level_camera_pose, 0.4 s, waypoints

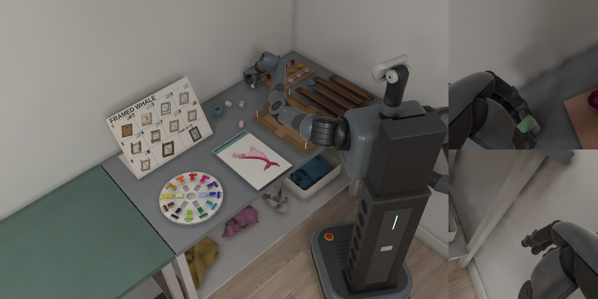R 626 1583 1423, -1 100 1, 28 -1 96, 96, tips 17 -13 122, 29 106 123, 6 107 125, -18 107 121. L 18 1425 1837, -1 100 0, 79 1 -62, 16, tips 17 -31 123, 25 -64 124, 6 -61 124, -13 -40 64. Base. Camera 2252, -7 72 69, 100 10 0
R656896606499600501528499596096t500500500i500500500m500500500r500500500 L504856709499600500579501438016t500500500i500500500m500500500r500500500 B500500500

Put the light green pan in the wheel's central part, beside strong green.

L496853695500600499570500429001t501487496i499507498m500507498r500500495
